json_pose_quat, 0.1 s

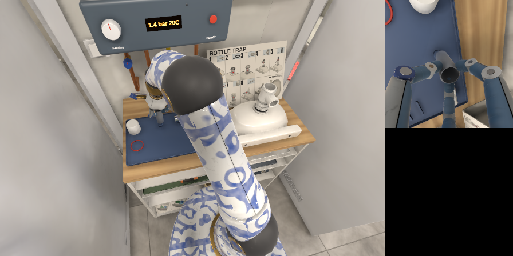R 581 217 121, 32 12 -94, 78 -59 19, 26, tips 0 -20 146, 18 10 146, -19 12 146. Base. Camera 14 141 713, 60 -9 -80, -14 -99 0
{"arm": {"position": [0.581, 0.217, 0.121], "rotation": [0.021, 0.876, 0.450, 0.172], "gripper": 0.026, "thumb": [0.000, -0.020, 0.146], "index": [0.018, 0.010, 0.146], "middle": [-0.019, 0.012, 0.146]}, "base": [0.000, 0.000, 0.000]}

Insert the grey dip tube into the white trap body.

{"arm": {"position": [0.581, 0.192, 0.150], "rotation": [0.057, 0.854, 0.475, 0.206], "gripper": 0.011, "thumb": [0.000, -0.005, 0.139], "index": [-0.001, -0.001, 0.135], "middle": [0.000, 0.000, 0.136]}}
